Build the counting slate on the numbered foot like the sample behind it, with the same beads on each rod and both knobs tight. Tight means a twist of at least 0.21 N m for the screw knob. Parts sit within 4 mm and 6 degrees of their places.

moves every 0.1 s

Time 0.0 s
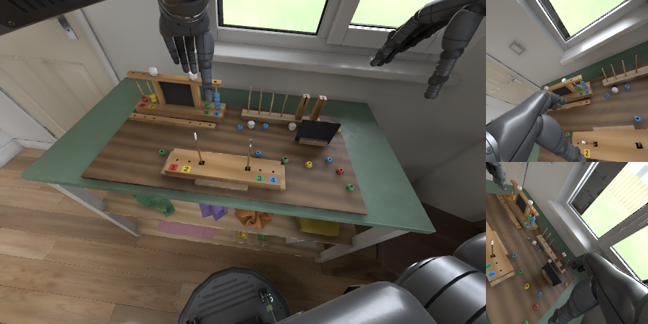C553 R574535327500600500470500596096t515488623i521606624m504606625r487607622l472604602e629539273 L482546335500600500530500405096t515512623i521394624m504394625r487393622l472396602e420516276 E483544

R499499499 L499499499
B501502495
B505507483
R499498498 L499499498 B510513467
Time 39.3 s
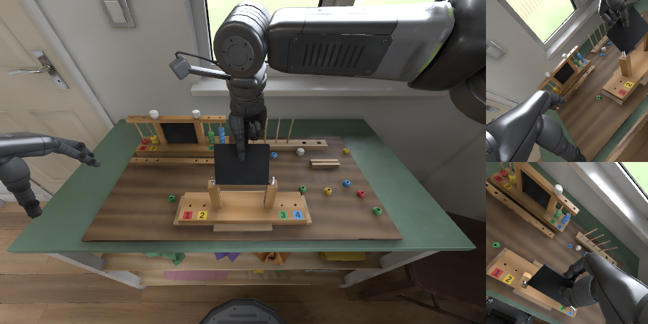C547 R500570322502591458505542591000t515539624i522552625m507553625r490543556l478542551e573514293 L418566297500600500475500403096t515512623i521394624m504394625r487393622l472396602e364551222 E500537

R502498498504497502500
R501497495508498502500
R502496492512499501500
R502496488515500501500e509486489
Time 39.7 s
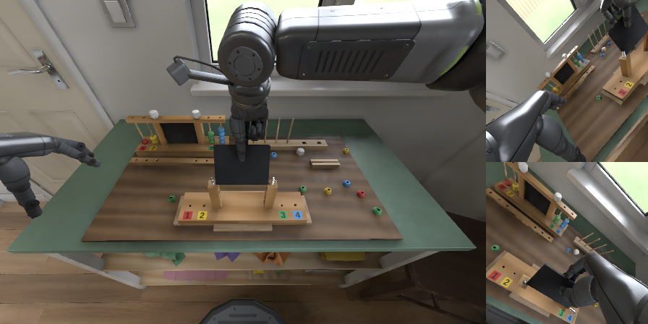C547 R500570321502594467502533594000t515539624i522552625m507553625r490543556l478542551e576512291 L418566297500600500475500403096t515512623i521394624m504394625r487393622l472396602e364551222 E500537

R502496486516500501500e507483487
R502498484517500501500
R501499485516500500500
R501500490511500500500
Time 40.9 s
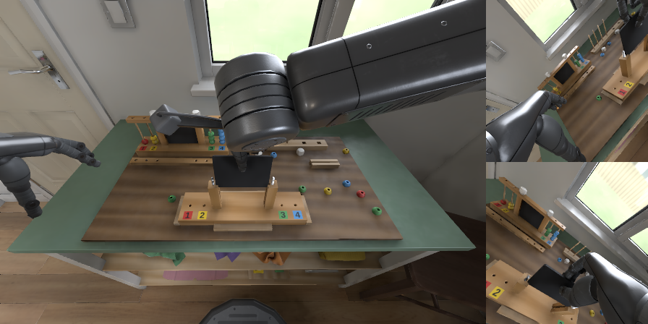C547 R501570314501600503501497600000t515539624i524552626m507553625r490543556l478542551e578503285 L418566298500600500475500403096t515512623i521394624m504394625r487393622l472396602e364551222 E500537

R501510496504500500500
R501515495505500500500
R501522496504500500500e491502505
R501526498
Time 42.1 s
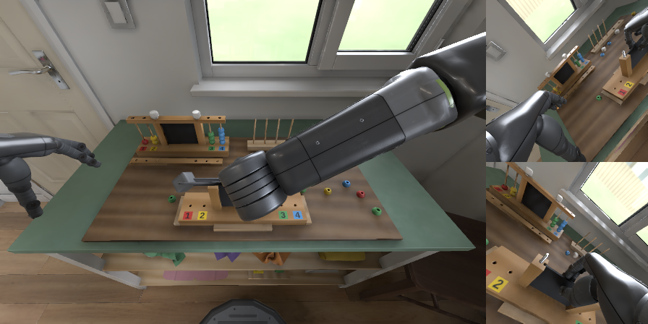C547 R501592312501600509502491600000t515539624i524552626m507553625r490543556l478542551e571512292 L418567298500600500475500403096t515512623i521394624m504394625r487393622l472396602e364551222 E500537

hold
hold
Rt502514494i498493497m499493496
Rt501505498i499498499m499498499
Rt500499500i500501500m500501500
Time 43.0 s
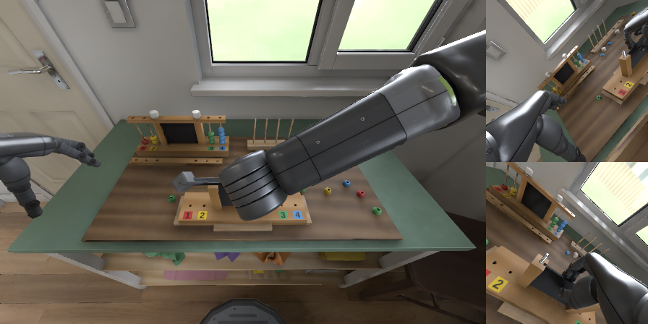C547 R501592312501600508502492600005t515535624i524555626m507556625r490543556l478542551e571511292 L418566298500600500475500403096t515512623i521394624m504394625r487393622l472396602e364551222 E500537

Rt500492500i500510500m500509500r500499504l500500503
Rt500495500l500499504
Rr500499507l501498506
Rr500499505
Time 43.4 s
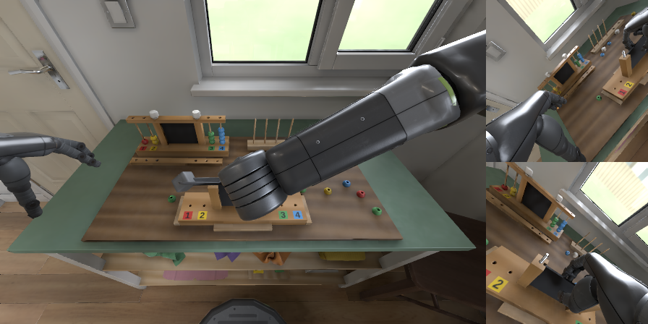C547 R501592312501600508502492600020t515530624i524564626m507564625r490541562l478540557e571511292 L418566298500600500475500403096t515512623i521394624m504394625r487393622l472396602e364551222 E500537

Rr500499505l500500502
Rm499500500l500500502
hold
R501498499
Rl501499501
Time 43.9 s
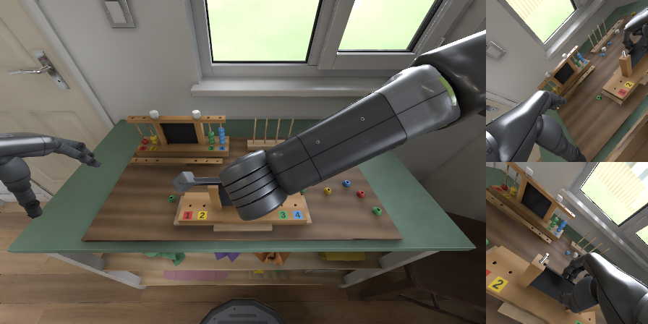C547 R501592312501600508502492600020t515530624i524565626m506564625r490540566l478540559e571511292 L418566298500600500475500403096t515512623i521394624m504394625r487393622l472396602e364551222 E500537

R501497500
R501492500
R500485500
R500477499
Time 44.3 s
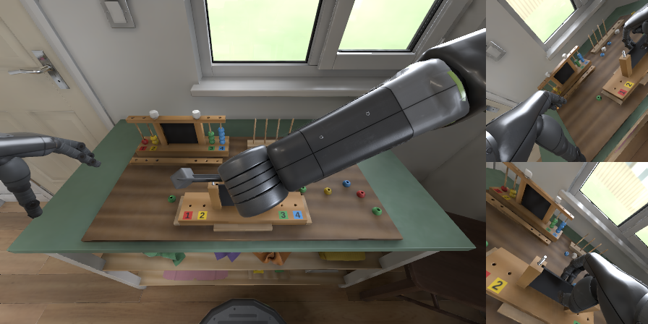C547 R501589313501600508502492600020t515530624i524565626m506564625r490540566l479539560e572510291 L418567298500600500475500403096t515512623i521394624m504394625r487393622l472396602e364551222 E500537

R501472499
R501471499
R501473499e505487489
R501483499e502490492
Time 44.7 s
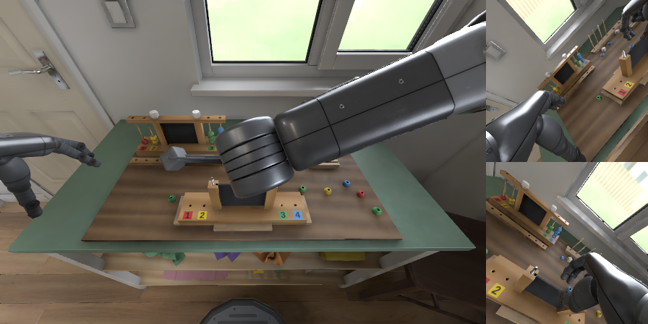C547 R501580312501600508502492600020t515530624i524565626m506564625r490540566l479539560e575505287 L418566298500600500475500403096t515512623i521394624m504394625r487393622l472396602e364551222 E500537

hold
hold
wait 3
R501500500
hold
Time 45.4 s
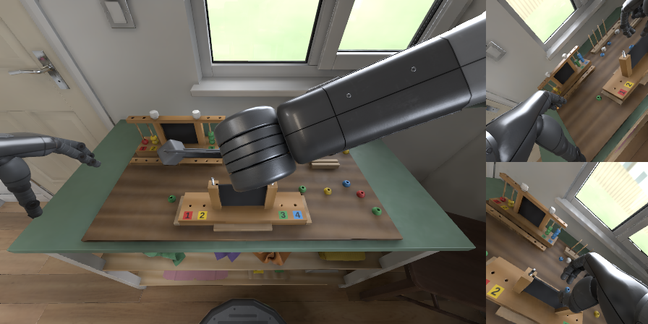C547 R501577312501600508502492600020t515530624i524565626m506564625r490540566l479539560e575504286 L418567298500600500475500403096t515512623i521394624m504394625r487393622l472396602e364551222 E500537

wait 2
Rt500499500i500502500
Rt499490502i499512502m499493494
Rt499475502i497527502m499481476
Rt500465500i495532500m500481462
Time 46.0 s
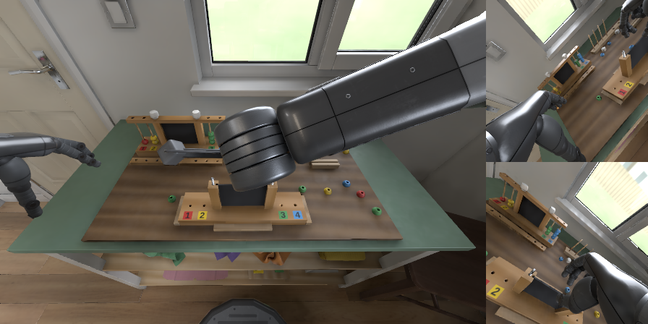C547 R501578313501600508502492600031t515520626i523577628m505555617r490540566l479539560e575504286 L418567298500600500475500403096t515512623i521394624m504394625r487393622l472396602e364551222 E500537

Rt500468497i495529496m501489461
Ri494516496m501497473
hold
Rm500500494
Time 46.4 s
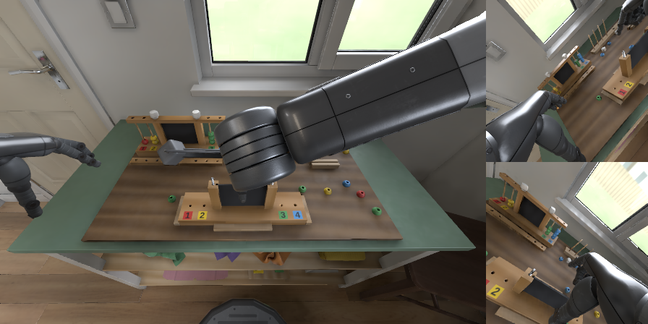C547 R501578313501600508502492600070t515490624i517605624m506544578r490540566l479539560e575504286 L418567298500600500475500403096t515512623i521394624m504394625r487393622l472396602e364551222 E500537

hold
Rt501499500m500500499
R502498500t501502501i500493502
R502490502t501508501i500487501
R502481506t500512501i500484501
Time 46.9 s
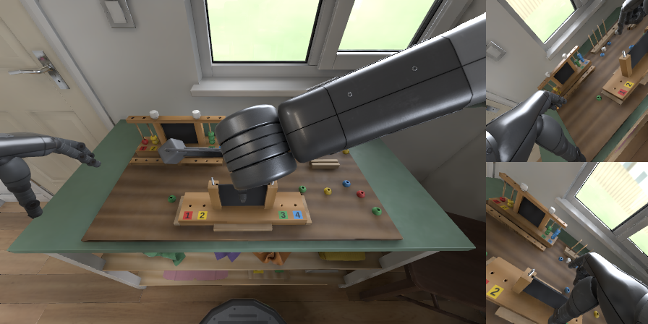C547 R501577313501600508502492600069t515489623i515602625m506544574r490540566l479539560e576504286 L418567298500600500475500403096t515512623i521394624m504394625r487393622l472396602e364551222 E500537

R504476519t500511501i500488500
R506477532501499500500t499512500i499489500
R508481545t500512500i500487500e510506501
R509486551t500511500i500488500e507508504
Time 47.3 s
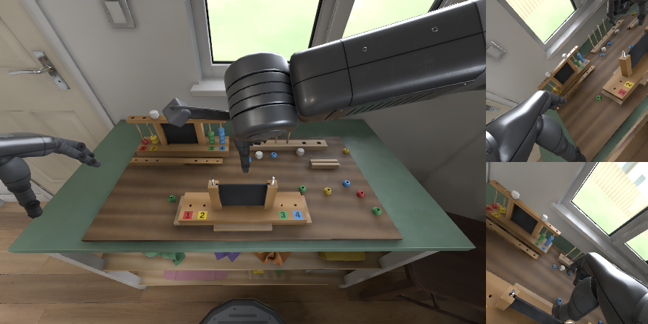C547 R503568324501600509501491600042t515506625i515582625m506544574r490540566l479539560e579504285 L418566298500600500475500403096t515512623i521394624m504394625r487393622l472396602e364551222 E500537

R510491555t500511500i500488500e504511507
R510494555501500501500t500511500i500488500e501513509
R510498555t500509500i500489500e498515511
R510500554t500509500i500494500e494515512
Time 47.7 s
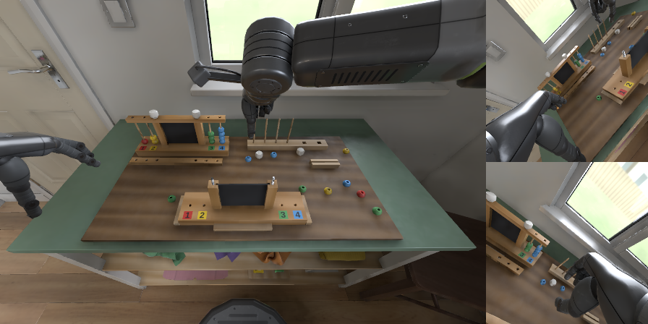C547 R506565346500600509501491600022t515519625i515567626m506543574r490540566l479539560e580509288 L418566297500600500475500403096t515512623i521394624m504394625r487393622l472396602e364551222 E500537

R510503555501499500500t500510500i500497500e491517514
R509505554t500502499i500496499e489520515
R509508554t500507498i501490497m500500498r500500498l500501498e486521515
R508513552t500503500i499500500m500501500r500500501l500500499e483523515
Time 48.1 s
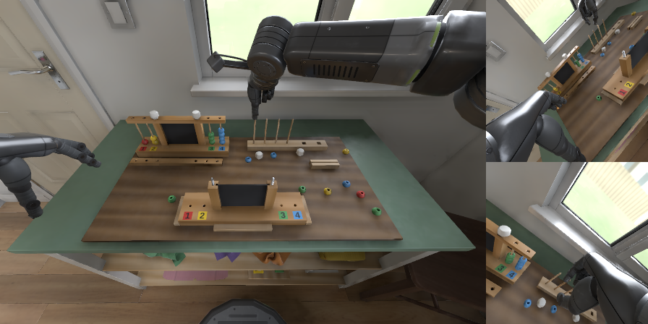C547 R510568368500600509500491600012t515526624i516561625m506543574r490540566l479539560e576517294 L418567298500600500475500403096t515512623i521394624m504394625r487393622l472396602e364551222 E500537

R508519546502500501500t500506499i500497499m500500499r499500500e483525516
R506524537t501511498i501492498m500500498r500500498l500500498e486524513
R504526522t500499500i500502500m500500501r500500501l500500501e491518508
R502523509501499500500t499497501i499506501r500500501
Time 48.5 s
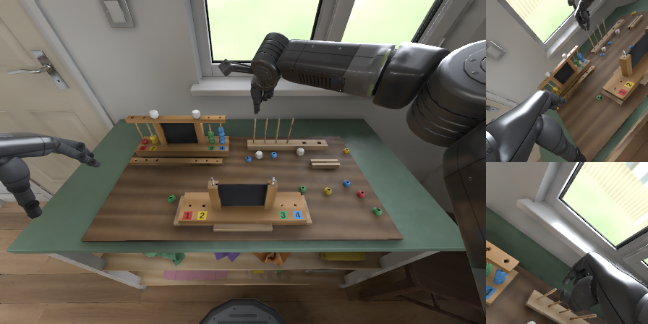C547 R512575383500600510500490600001t516534623i516556623m506544572r490540564l479539558e570526299 L418566297500600500475500403096t515512623i521394624m504394625r487393622l472396602e364551221 E500537

R500513501t499495502i499509502m500500502
Ri499504501
R501500499
hold
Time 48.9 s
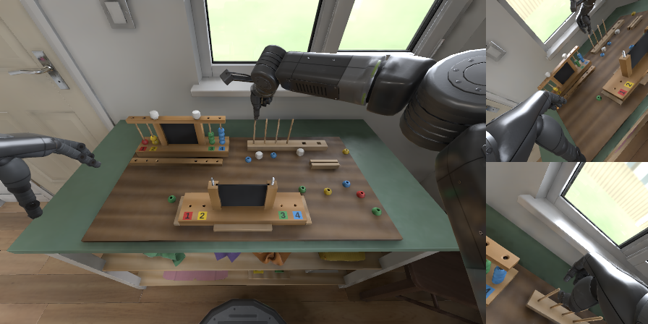C546 R512580384500599511499489599010t515529625i515564625m506544574r490540566l479539560e570528300 L418567297500600500475500403096t515512623i521394624m504394625r487393622l472396602e364551221 E500537

hold
R501506498
R501514498
R501517498
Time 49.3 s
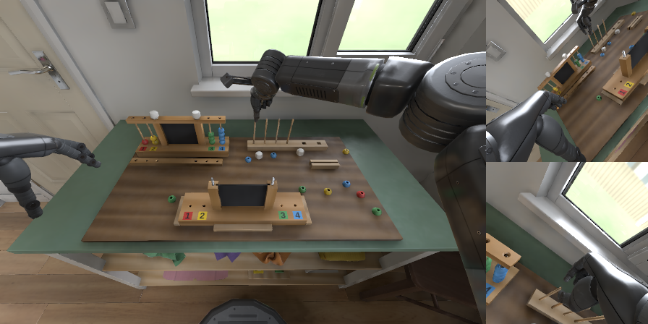C546 R512583384500599510499490599010t515529625i515564625m506544574r490540566l479539560e571529300 L418567298500600500475500403096t515512623i521394624m504394625r487393622l472396602e364551222 E500537

R501514499
R501509499
R501504499
R501500499
